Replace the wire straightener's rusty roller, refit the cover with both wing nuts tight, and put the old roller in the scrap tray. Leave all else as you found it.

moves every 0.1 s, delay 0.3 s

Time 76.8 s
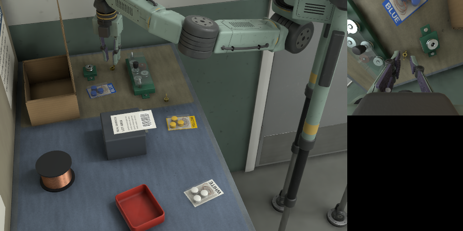C541 R449706566498600500404498527024e519653507

R509501495495554507500e510506483
R509499495494553506500e510506484
R509499495492553506500e511505484
R509500495491553506500e511505485
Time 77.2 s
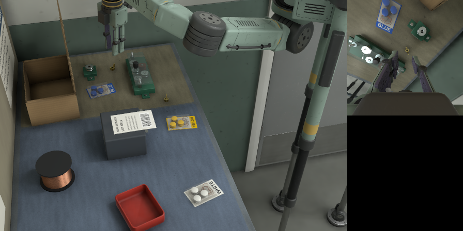C541 R453700564490599499439494579034e523654501

R509500495489553506500e511506485
R509499495488552506500e511505486
R509499495487551506500e512503486
R509499494486551506500e513503486
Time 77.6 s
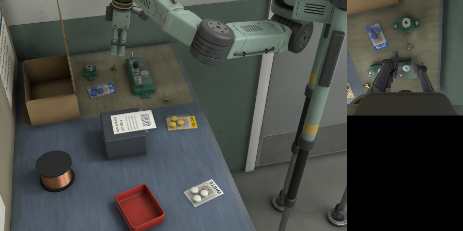C541 R457700562479598499520506598034e528656495

R509499494485550506500e513503487
R509500495483551506500e513502488
R509499495481550506500e513501488
R510499495480550506500e514499489
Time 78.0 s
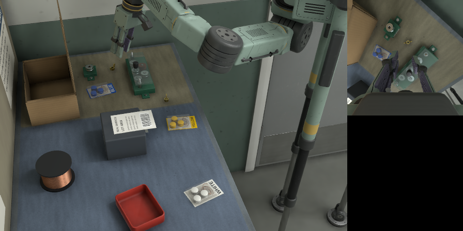C541 R460699560470595499572524565034e533657489

R509499495479549506500e514500489
R509499494478548505500e514500490
R509499495477548505500e515499490
R509499495475548506500e516497490
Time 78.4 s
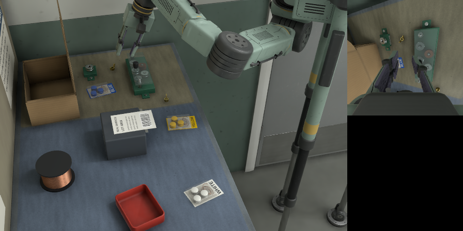C541 R464699558460592498592540494034e539657484

R509499495474546506500e516496490
R509499495473545506500e517495491
R509500495474542505500e517496492
R507504496479533504500e514498493
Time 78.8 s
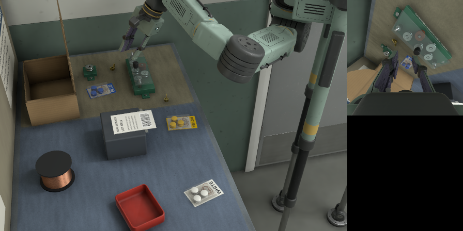C541 R468698556450586498553529420034e545656480

R504507497486522502500
R502507499493511501500
R501503500497504500500
hold
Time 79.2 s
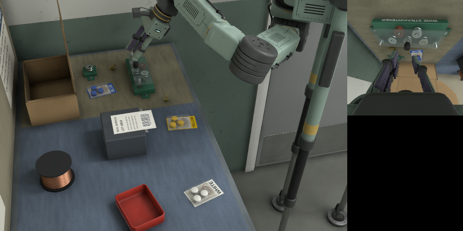C541 R471699554444583498511504401034e551655477

R500500500500500500500
hold
hold
R500508500500500499496
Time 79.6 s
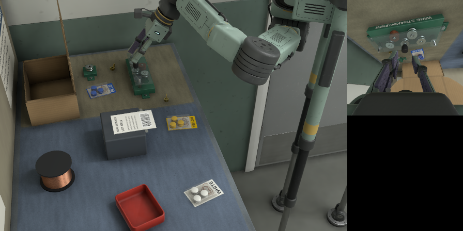C541 R472700554443582497504500400034e551656477

R500515501
R500516501501501500500
R500511500
R500505499500500500500
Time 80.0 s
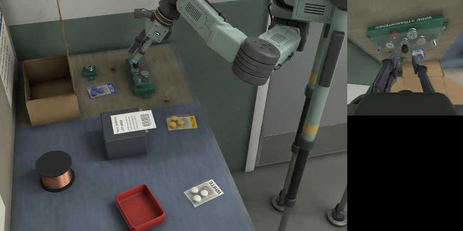C541 R472703554444583498504500400030e551657477

hold
hold
R500500500500500500478
hold
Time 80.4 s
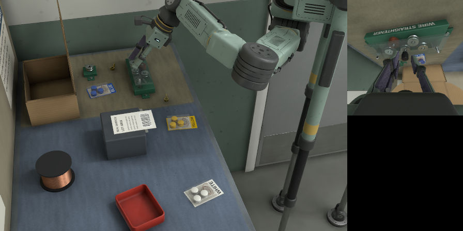C541 R472706554443582498503500400030e551659476

hold
hold
hold
hold
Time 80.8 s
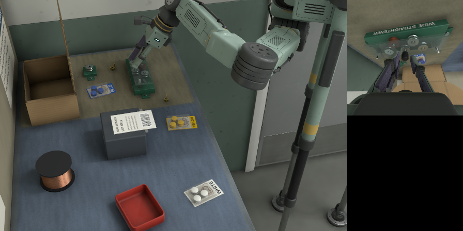C541 R471706554443582498503500400017e551659476

hold
hold
hold
hold
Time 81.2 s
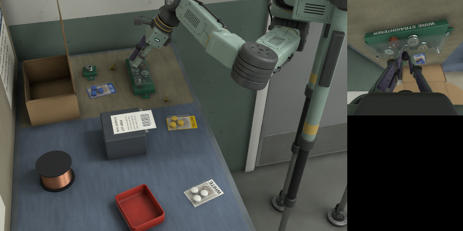C541 R471706554443582498503500400016e551659476

R500493500
R501485500
R506481501
R514482503500500499500
R530488507500500498500e511488498
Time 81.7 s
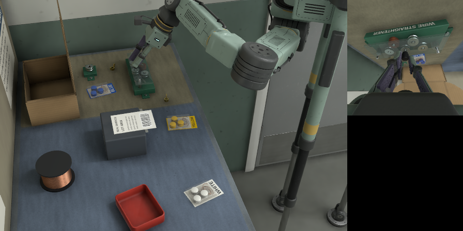C541 R472703554443582498503500400016e551658477

R544497510501500497500e515490496
R547511510
R539523508500500498500
R524534505500500498500
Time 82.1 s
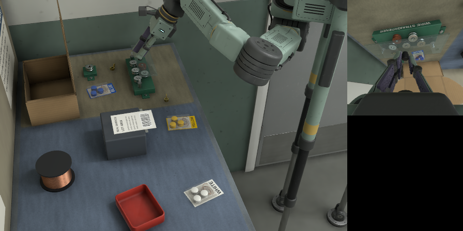C541 R483699557445584499503501400016e555654476

R508536502
R500526501
R499510501500500499500
hold
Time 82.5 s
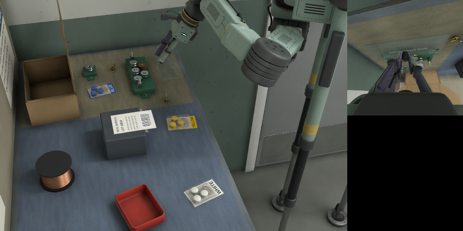C541 R493709559447584499503501400016e556658474

hold
hold
R500502499
R500504500
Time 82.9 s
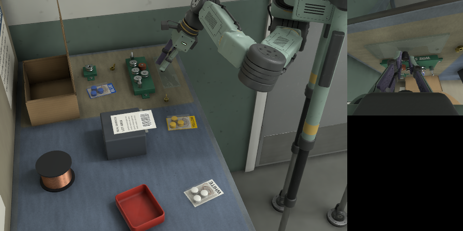C541 R493713559447585499503501400016e555659474

hold
R500501500
hold
hold
hold
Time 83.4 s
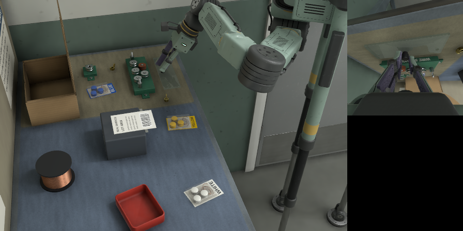C541 R493714559447585499503501400016e555659474

R499501500
R499502500
R500502501
R500502501
hold
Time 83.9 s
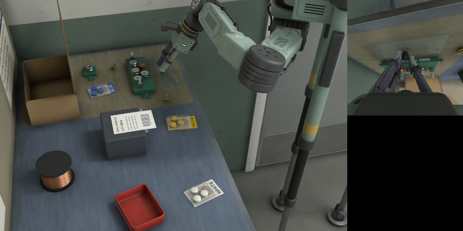C541 R493715559447585499503501400016e555660474

hold
hold
hold
R500500500500500500513
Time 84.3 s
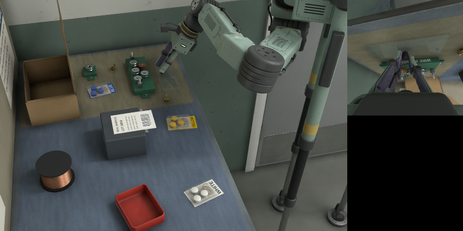C541 R493715559447585499503501400016e554660474

hold
hold
hold
hold
hold
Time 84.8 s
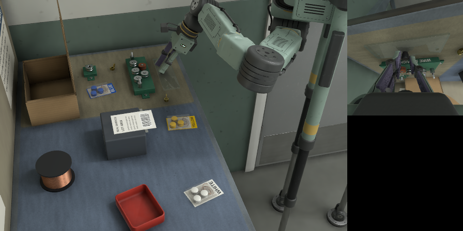C541 R493715559447585499503501400030e554660474

R500498500
R502485499e505491500
R502471499501498500503e508484500
R500463500507490499500
R497466501513479498500
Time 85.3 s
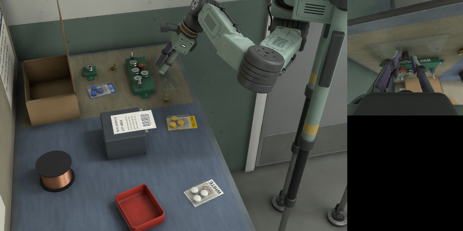C541 R493715559448585499503501400029e555659474

R494479501520466496500e494493505
R493493501524457495500e490496507
R492501501525453494500e489499506
R493502501524452494500e490499505
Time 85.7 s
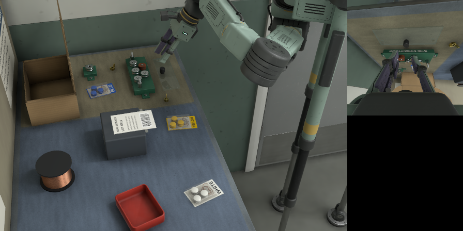C541 R493701559449586499524513404032e555654476

R493501501523451495500e491497505
R493501501522451495500e492497505
R492501501522450495500e493496506
R493501500521450494500e494495506
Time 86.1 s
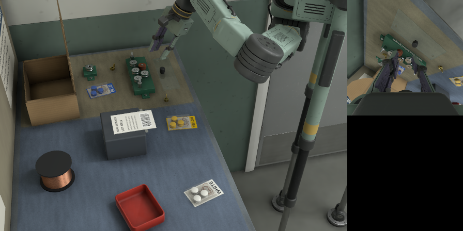C541 R490701560457590499578536448032e551653478

R493500500519449494500e493494506
R493501501518448494500e492493507
R493501501517447495500e493493507
R493501501516448495500e493496506
